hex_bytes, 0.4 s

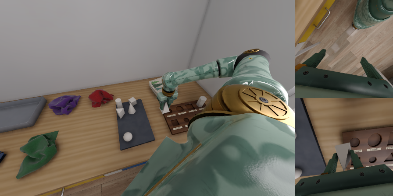R 113 507 413, -1 100 -1, 93 1 36, 39. L -425 408 -213, 0 100 0, 73 -1 -68, 110. Base. Head -49 46. Camera 602, 0 72 70, 100 0 0

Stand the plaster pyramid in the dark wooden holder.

7C4BC77F77F3813892BBC800800800800800800000800800800800800
